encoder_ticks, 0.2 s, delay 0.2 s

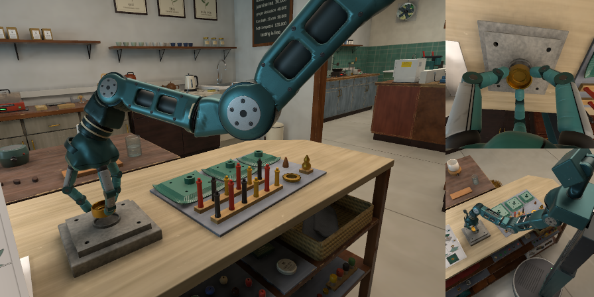R joints -3 34 69 22 -70 145, 617 71 84, 0 0 -100, -79 -61 0, 43, tips 0 -30 152, 25 14 152, -26 15 152. Torso joints 758. Base. Camera 164 429 360, 40 -87 -30, -91 -40 -4
2009,2434,2837,2302,1250,3693,43,0,-30,152,25,14,152,-26,15,152,758,0,0,2048

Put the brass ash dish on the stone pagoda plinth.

2011,2431,2836,2306,1256,3692,28,0,-20,149,11,6,147,-12,7,147,758,0,0,2048
